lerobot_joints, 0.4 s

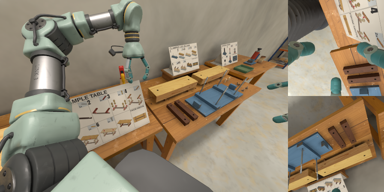R joints 140 47 -126 96 -72 82 102, 511 -235 351, 19 35 -92, -6 94 35, 142, tips 0 -82 147, 71 41 146, -71 41 147. L joints 133 51 -114 93 -94 127 64, 425 293 345, -19 -16 -97, 35 91 -22, 69, tips 0 43 147, 37 -21 146, -37 -21 146. Torso joints 332. Base. Head 32 40. Camera 100 41 576, 65 41 -65, 53 -85 -1
{"right_j1.pos": 140.4, "right_j2.pos": 47.0, "right_j3.pos": -126.5, "right_j4.pos": 96.2, "right_j5.pos": -72.3, "right_j6.pos": 81.7, "right_j7.pos": 102.1, "right_grip.pos": 100, "right_thumb_x.pos": 0.0, "right_thumb_y.pos": -81.8, "right_thumb_z.pos": 146.6, "right_index_x.pos": 70.9, "right_index_y.pos": 41.2, "right_index_z.pos": 146.4, "right_middle_x.pos": -70.8, "right_middle_y.pos": 41.3, "right_middle_z.pos": 146.6, "left_j1.pos": 132.7, "left_j2.pos": 51.2, "left_j3.pos": -113.8, "left_j4.pos": 93.2, "left_j5.pos": -94.4, "left_j6.pos": 126.6, "left_j7.pos": 64.3, "left_grip.pos": 49, "left_thumb_x.pos": 0.0, "left_thumb_y.pos": 42.6, "left_thumb_z.pos": 146.8, "left_index_x.pos": 37.2, "left_index_y.pos": -21.2, "left_index_z.pos": 146.3, "left_middle_x.pos": -36.7, "left_middle_y.pos": -21.2, "left_middle_z.pos": 146.3, "t1.pos": 332.3, "forward.pos": 0.0, "left.pos": 0.0, "turn_left.pos": 0.0, "pan.pos": 31.9, "tilt.pos": 40.2}

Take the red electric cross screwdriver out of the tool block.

{"right_j1.pos": 139.2, "right_j2.pos": 46.1, "right_j3.pos": -126.5, "right_j4.pos": 94.4, "right_j5.pos": -72.1, "right_j6.pos": 81.8, "right_j7.pos": 101.1, "right_grip.pos": 100, "right_thumb_x.pos": 0.0, "right_thumb_y.pos": -81.7, "right_thumb_z.pos": 146.7, "right_index_x.pos": 71.2, "right_index_y.pos": 41.4, "right_index_z.pos": 146.3, "right_middle_x.pos": -71.0, "right_middle_y.pos": 41.3, "right_middle_z.pos": 146.9, "left_j1.pos": 131.9, "left_j2.pos": 50.3, "left_j3.pos": -114.1, "left_j4.pos": 91.5, "left_j5.pos": -94.4, "left_j6.pos": 126.4, "left_j7.pos": 63.4, "left_grip.pos": 49, "left_thumb_x.pos": 0.0, "left_thumb_y.pos": 41.9, "left_thumb_z.pos": 146.3, "left_index_x.pos": 37.6, "left_index_y.pos": -21.3, "left_index_z.pos": 146.3, "left_middle_x.pos": -37.0, "left_middle_y.pos": -21.3, "left_middle_z.pos": 146.4, "t1.pos": 332.3, "forward.pos": 33.5, "left.pos": 20.0, "turn_left.pos": -3.7, "pan.pos": 31.9, "tilt.pos": 40.2}
